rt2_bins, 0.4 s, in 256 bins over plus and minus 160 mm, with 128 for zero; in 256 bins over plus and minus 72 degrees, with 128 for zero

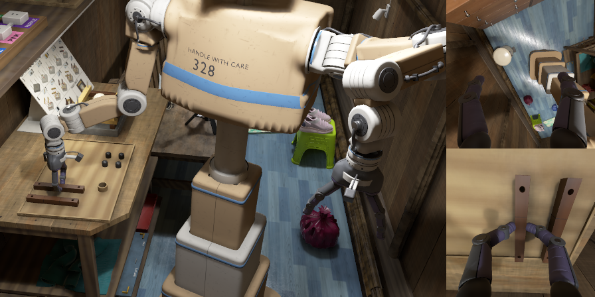R 182 -539 31, 0 0 -100, 93 36 0, 14, tips 0 -16 146, 0 15 146. L 400 393 467, 0 0 -100, 0 -100 0, 126, tips 0 75 146, 0 -74 147. Base. Camera 1153 402 1113, -77 -29 -57, -40 92 7

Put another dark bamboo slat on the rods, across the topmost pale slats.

0 128 127 130 128 128 128 255 128 130 126 128 124 125 128 128 128 128 128 128 0 128 128 128 128 128 128 128 128 128
